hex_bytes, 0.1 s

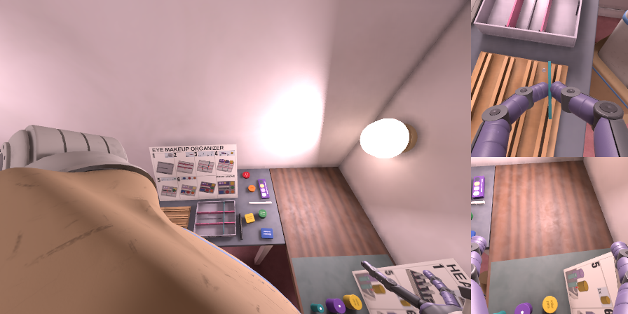R 417 493 51, 10 64 76, 99 0 -13, 126, tips 0 -74 146, 0 74 147. L -290 724 225, 64 75 16, 25 0 -97, 0, tips 0 8 145, 0 -7 146. Base. Head 42 48. Camera 794, 0 74 67, 100 0 0

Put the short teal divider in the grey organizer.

80080080080080080000080080080080080080086382683C898805744FFF800800800800800800800800800800800
